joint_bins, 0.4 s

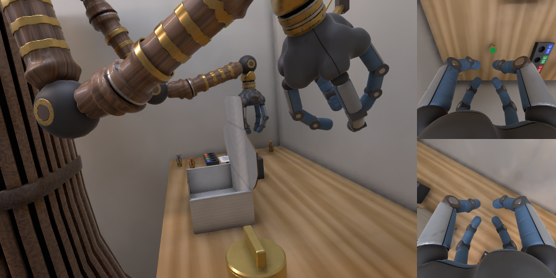R joints 35 7 -9 112 32 -94 89, 660 -365 257, 53 31 -79, -13 -89 -43, 46, tips 0 -33 179, 33 0 179, 0 33 179, -33 0 179. L joints -6 20 16 86 -6 -105 35, 677 303 132, 0 0 -100, -70 -71 0, 45, tips 0 33 179, 32 0 179, 0 -32 179, -32 0 179. Torso joints 617. Base. Camera 376 -777 319, 9 98 -19, 99 -11 -11

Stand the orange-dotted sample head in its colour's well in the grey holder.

128 128 128 128 128 128 128 60 128 128 128 128 128 128 128 128 128 128 128 128 140 154 128 78 122 153 120 59 128 128 128 128 128 128 128 128 128 128 128 128 128 128 128 128
